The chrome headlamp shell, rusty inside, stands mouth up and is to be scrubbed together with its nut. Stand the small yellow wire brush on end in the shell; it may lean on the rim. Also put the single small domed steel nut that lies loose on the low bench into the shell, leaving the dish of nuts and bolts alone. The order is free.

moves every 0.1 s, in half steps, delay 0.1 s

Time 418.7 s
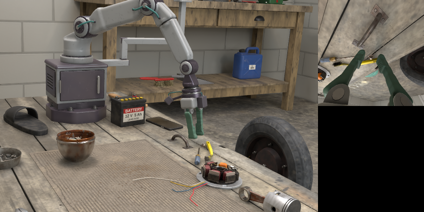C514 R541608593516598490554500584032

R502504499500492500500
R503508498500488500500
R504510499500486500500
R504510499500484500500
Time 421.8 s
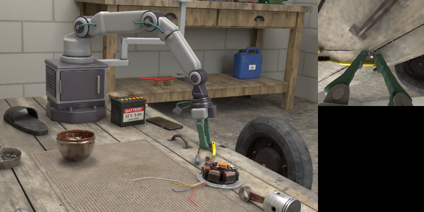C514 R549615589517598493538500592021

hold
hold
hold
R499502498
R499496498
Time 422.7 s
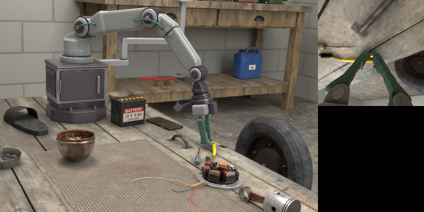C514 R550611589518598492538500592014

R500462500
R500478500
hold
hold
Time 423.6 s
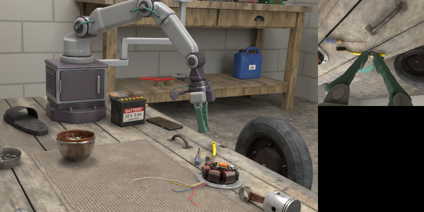C514 R545600584517598492534502594014

R426464429493482504500
R420466431493482504500
R416472436494482506500
R414478440494482506500
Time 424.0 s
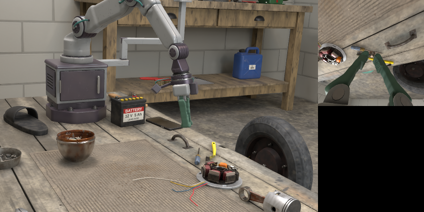C514 R526592567516598490519507598014

R411484442493480507500
R407486444493480507500
R404490451494480506500
R402492455494480506500
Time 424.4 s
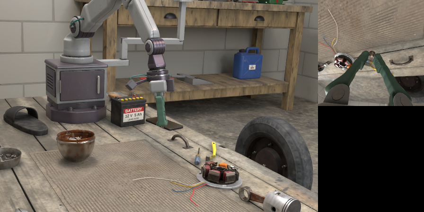C514 R507589555514598488504512599014

R400496459494480506500
R398498463494480506500
R395500469496480508500
R396500474496480508500
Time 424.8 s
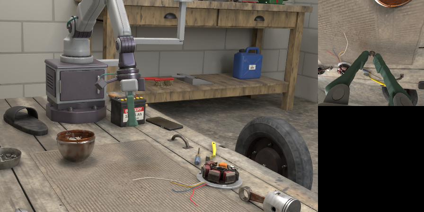C514 R487588548512598486490515598014

R395502479496480508500
R393504485496480508500
R395508491497480509500
R403510495497480509500
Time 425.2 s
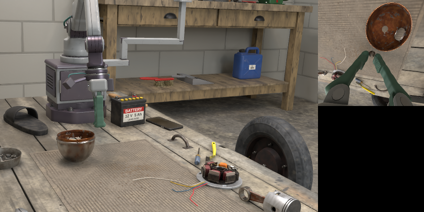C514 R464589544509598485475517595014

R422510499497484507500
R448508501498490504500
R474504501
R490502499
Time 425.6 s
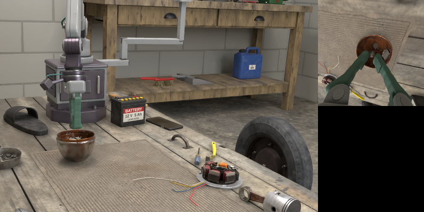C514 R450591543507598484464518592014

R498500501501500502500
hold
hold
R506524498
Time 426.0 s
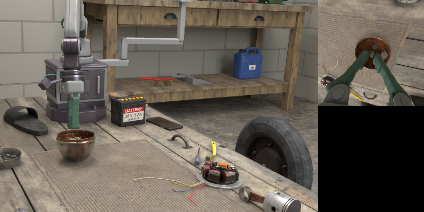C514 R449591544506599484464517592014

R508550497500498500500
R509562499
R507558500497498499500
R504550499
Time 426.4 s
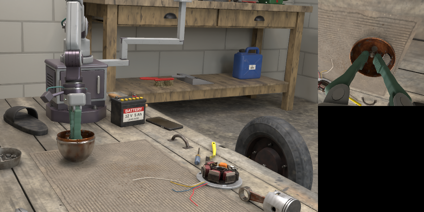C514 R451601543506599484463517591014

R502542499
R502536499500500500500
R500530500
R500518500
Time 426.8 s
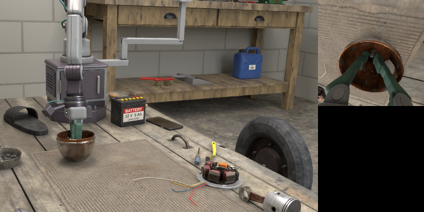C514 R451610543507598484463517591014

R500506500500500500510
hold
hold
hold
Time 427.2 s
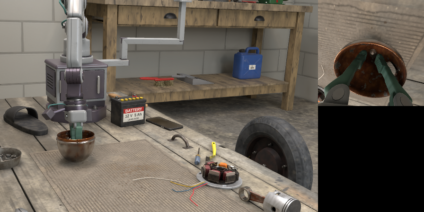C514 R451612543507598484463517591024

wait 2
R499472498
R499442498
R498418501
R505412504500498500504
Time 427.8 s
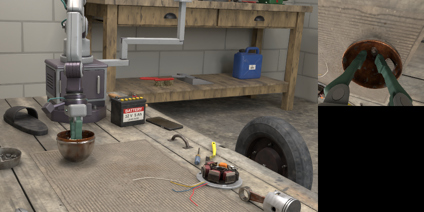C514 R451605543507598484463518591024

R542426501502486503500
R582450496502472506500
R603470496501466509500
R609476501499466510500
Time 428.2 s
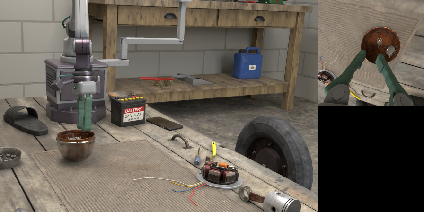C514 R459590543506599485453516587028

R611484507498468511500
R609490511496468512500
R608498517496468512500
R608502521496468512500
